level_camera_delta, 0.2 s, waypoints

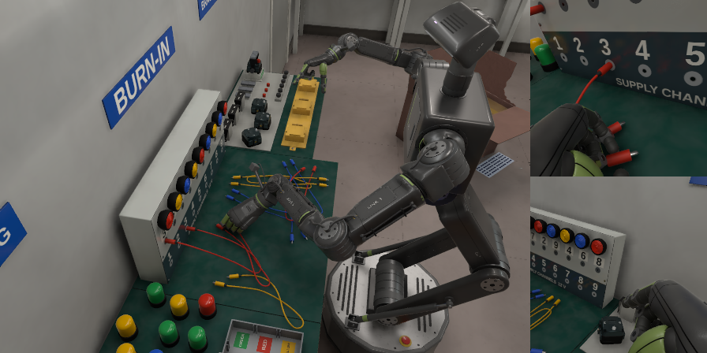R 171 795 1388, -25 83 -50, -95 -31 -2, 72, tips 15 -12 123, 16 105 124, 6 44 75, -10 40 66, -21 39 60. L -104 1033 913, -34 90 27, 75 9 65, 8, tips 18 -31 105, 17 -65 108, 7 -43 74, -10 -41 66, -21 -39 59. Base. Camera 1030, 0 67 74, 100 -1 0

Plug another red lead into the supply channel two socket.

R500500500500500500499t500500500i500500500m500500500r500500500l500500500 L503502502505499494502t499502501i500501500m500500500r500500499l501500499 B500500500
